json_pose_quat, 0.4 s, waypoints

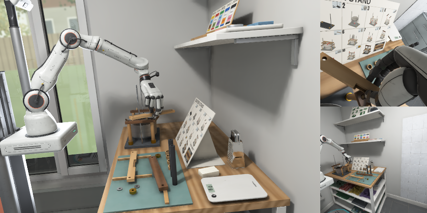R 656 140 214, -15 12 -98, 53 -83 -18, 16, tips 21 47 176, 33 85 178, 8 85 177, -15 61 79, -31 59 72. Base. Camera 656 -1246 554, 3 98 -21, 100 -5 -8
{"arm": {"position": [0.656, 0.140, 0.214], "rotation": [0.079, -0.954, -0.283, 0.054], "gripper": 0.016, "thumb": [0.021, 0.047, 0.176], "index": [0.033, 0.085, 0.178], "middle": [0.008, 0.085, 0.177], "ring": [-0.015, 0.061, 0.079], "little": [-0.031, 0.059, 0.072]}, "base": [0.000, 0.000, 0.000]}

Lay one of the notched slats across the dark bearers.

{"arm": {"position": [0.658, 0.189, 0.225], "rotation": [0.066, -0.903, -0.421, 0.051], "gripper": 0.002, "thumb": [0.024, 0.077, 0.165], "index": [0.031, 0.068, 0.172], "middle": [0.007, 0.071, 0.171], "ring": [-0.014, 0.060, 0.079], "little": [-0.030, 0.059, 0.072]}}
